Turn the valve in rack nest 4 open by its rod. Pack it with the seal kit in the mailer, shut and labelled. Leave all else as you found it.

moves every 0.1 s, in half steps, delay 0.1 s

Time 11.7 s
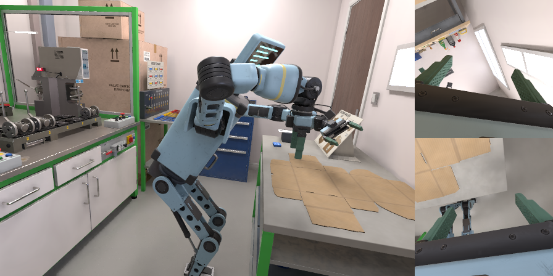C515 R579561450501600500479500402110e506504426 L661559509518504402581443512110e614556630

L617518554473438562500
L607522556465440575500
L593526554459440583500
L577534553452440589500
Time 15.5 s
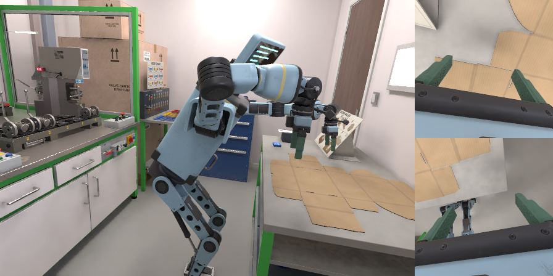C515 R579561450501600500479500402110e506504426 L681595586514599497479500402110e613551634

R502500484504506496500
R502502478506510494500
R501502470508512492500e476522486
R503504464510514490500e472524486
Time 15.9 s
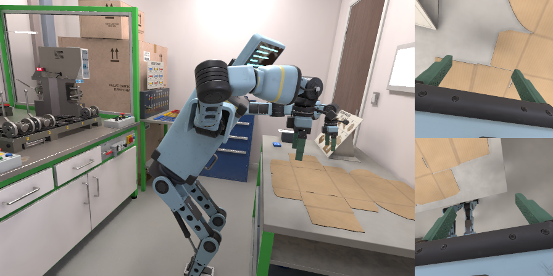C515 R580561447504600503475504403110e504507424 L681595586514599497479500402110e613551634

R503508460512518488500e470536483
R505512454514520486500e470548479
R505518452516520486500e470554479
R507524452518520486500e474560478
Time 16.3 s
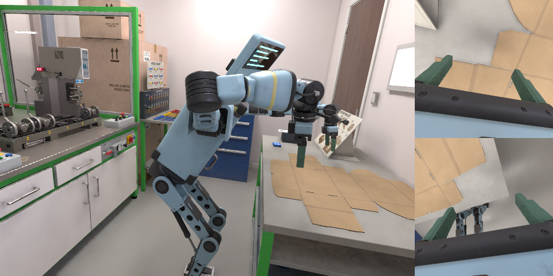C515 R580563439513599511464515408110e497515420 L681595586514599497479500402110e613551634

R511532454520520486500e478572476
R515540458522520486500e484578478
R521548464524520488500e490580482
R530554471524518488500e502584484
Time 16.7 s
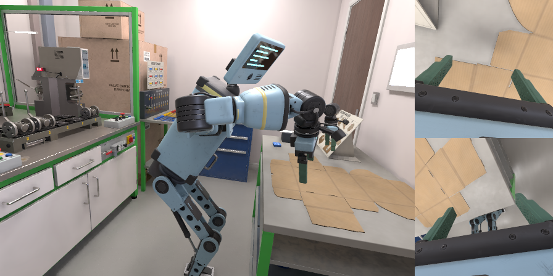C515 R583570428526594523453533418110e492530415 L681595586514599497479500402110e613550634

R538560483524514490500e512590486
R548564497524512490500e528594492
R560570513524508492500e542590493
R571568529522504494500e556584499
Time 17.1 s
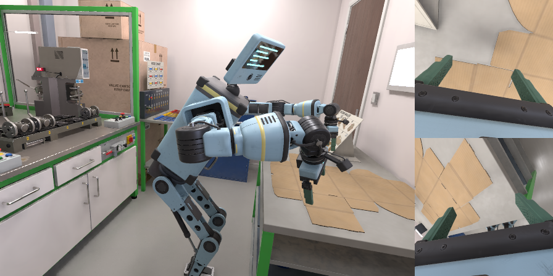C515 R591582425537585536448552432110e495550412 L681595586514599497479500402110e613550634

R587564548522500494500e572582505
R591562564520498496500e580576513
R591552574514494496500e586560518
R596542590510490496500e594544522
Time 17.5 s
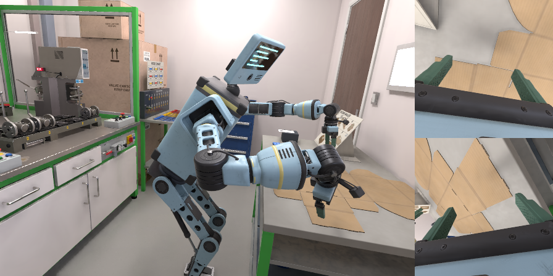C515 R608596434540577550450564442110e510567414 L682595586514599497479500402110e613550634

R596530602506488496500e601532528
R592522608502486496500e603520534
R588514612496482496500e603504538
R582506609490482496500e601492542
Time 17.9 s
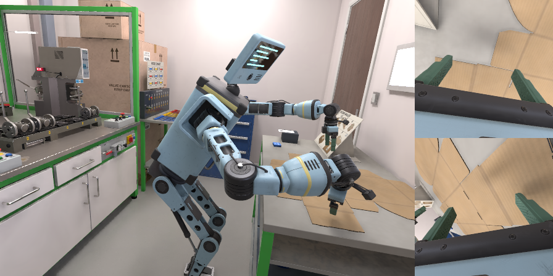C515 R629604456537573557457568441110e532575420 L682595586514599497479500402110e613550634

R572500601486482496500e595484546
R564496585480482494500e587474546
R555496561472482496500e579464547
R547494533466482499500e569458545
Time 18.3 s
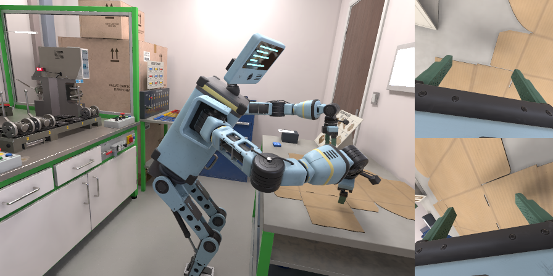C515 R645604478531578554468562428110e553571430 L682595586514599497479500402110e613550634

R540492503462484501500e557454541
R532490473458488503500e547454535
R523484450456490505500
R515480438458494509500
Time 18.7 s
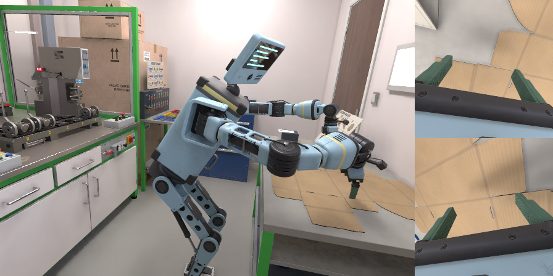C515 R654602480525591533478539411110e566562439 L682595586514599497479500402110e613551634

R507478436464496509500
R501478440470498509500
R497480446474500508500
R497482458480500508500
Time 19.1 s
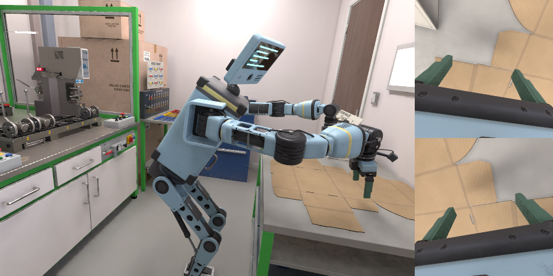C515 R656598467518598508480512403110e571554444 L681595586514599497479500402110e613551634

R498486472488500506500
R498490484492500504500
R498498492
hold
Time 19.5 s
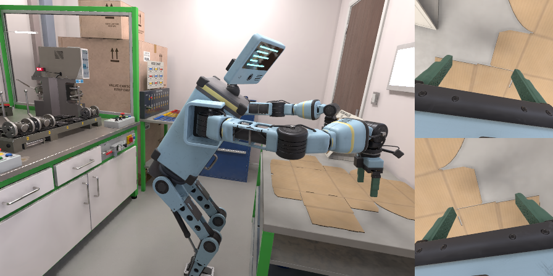C515 R655595460514599498480500402110e572551446 L681595586514599497479500402110e613551634

hold
R500500500
hold
R500506500 L500506500
R502514500500500500460 L502514498500500500460
R502524498500500500460 L502526496500500500460
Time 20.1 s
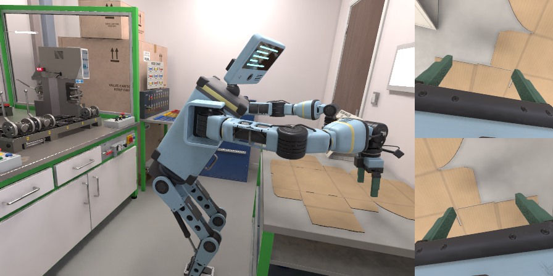C515 R655595460514599497480500402110e572551446 L681595586514599497479500402110e613551634

R504532498500500500460 L504534494500500500460
R504536498500500500460 L504540494500500500460e502512492
R504536498500500500460 L504540492500502500460
R504536498500502500460 L504538492500502500460
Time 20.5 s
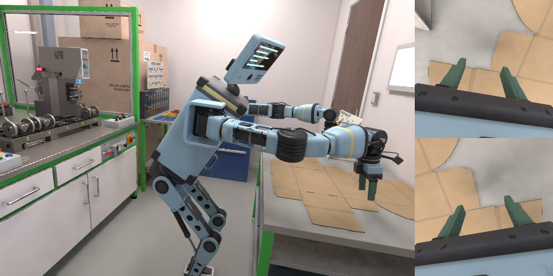C515 R656602459513599497480500402066e573554446 L682602585514599497479500402057e613554633

R504538500500502500460 L504540494500500500460
R504536500500500500463 L504540496500500500472
R504534498 L502538496
R504534498 L502536496
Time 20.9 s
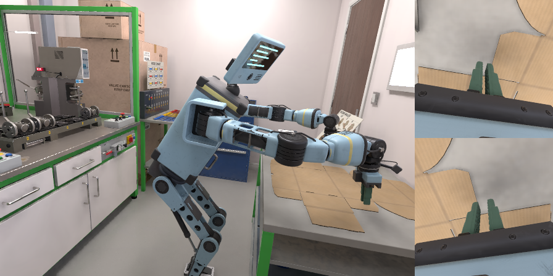C515 R657609459513599497479500402008e573558447 L683611584513599497479500402000e613558631

R502534500 L502534496
R500528500 L500528498
R500524500 L500524500
R500516500 L500516502
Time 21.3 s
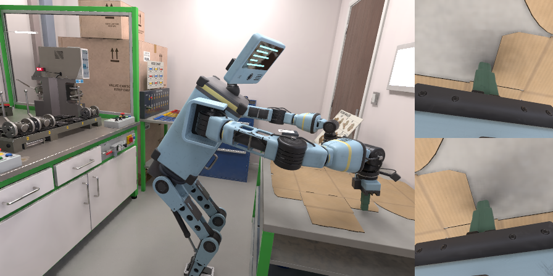C515 R657617459513599497479500402000e573561448 L683618583513599497478500402000e613561630

R500510500 L500510500
L500506500
hold
hold
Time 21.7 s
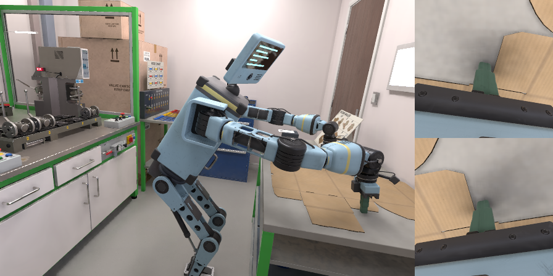C515 R657619459513599497479500402000e573562449 L683620583514599497478500402000e613562629

R500502502 L500504500
R502500504 L500502496
R502500508 L498500492
R504500512 L498500486
R504500514 L498500486
R502500514 L498500488
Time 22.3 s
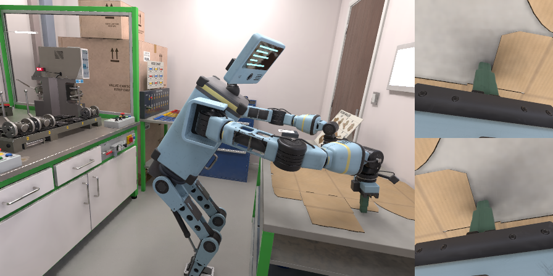C515 R657619460513599497479500402000e574562449 L683620582513599497478500402000e613562628

R502498508 L498498492
R502498506 L498496492
R502494508 L498494492
R502492508 L498492492
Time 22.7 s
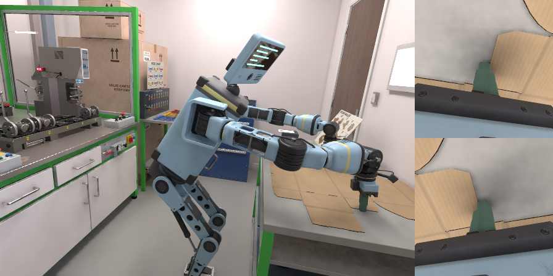C515 R658619462513599496479499402000e574562450 L683620581514599498479501402000e613562628

R502490508 L498490492
R502488508 L498488492
R502484508 L498484490
R502480510 L498480490
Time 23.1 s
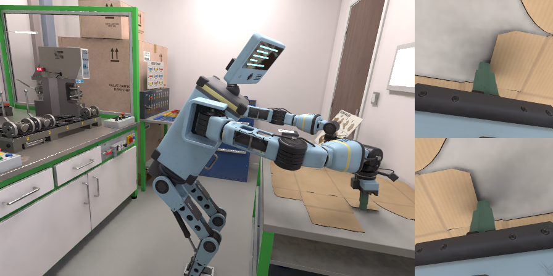C515 R658617462513599496479499402000e574562450 L683618580514599498479501402000e613562628

R502476512 L496476488e504484498
R504474514 L496474486e502478500
R504470518 L496470482e502480496
R506468524e504478504 L494468476e502486488
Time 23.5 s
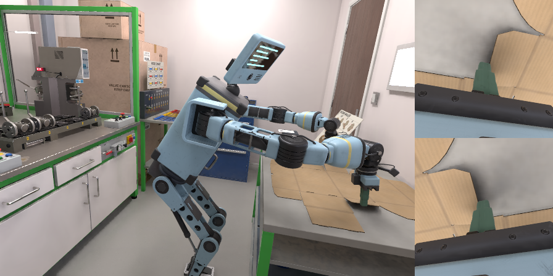C515 R658612463513599496479499402000e575560450 L682614580514599498479501402000e614558628

R506468528 L494468472
R509470532 L491468468
R509474536 L491472464
R509478538 L491478460
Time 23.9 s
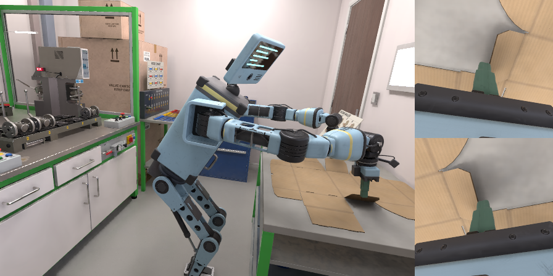C515 R659605467513599496479499402000e576555452 L682606576514599498479501402000e614555625

R511484540 L491484458
R511490542 L489490456
R511498542 L491498458
R511504546 L489504454
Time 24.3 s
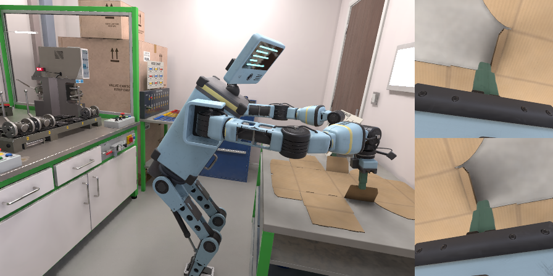C515 R660601474513599497479500402000e579553456 L680602568514599497479500402000e615553620

R511508546 L489508454
R511508548 L489508452
R511512546 L489512454
R511518546 L489518454
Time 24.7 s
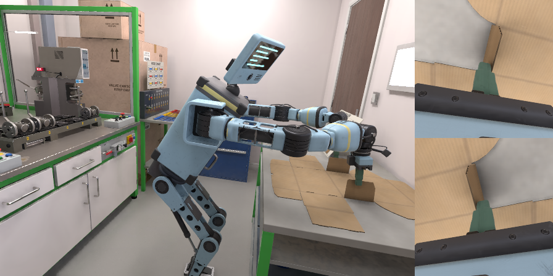C515 R663602484513599497479500402000e582554463 L678603558514599497479500402000e614554612

R511524540 L491524458
R509530538500500498500 L493530462
R507536530 L493536470
R506540526 L494540476
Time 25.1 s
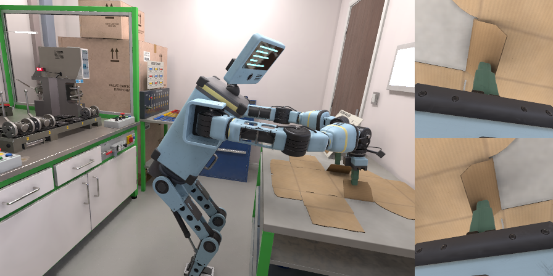C515 R665607493514599497479500402000e584556469 L676608549513599497478500402000e613556604

R504538518e504510516 L496538482
R502532512 L498532488
R502526506 L500526492
R502522504 L500520496
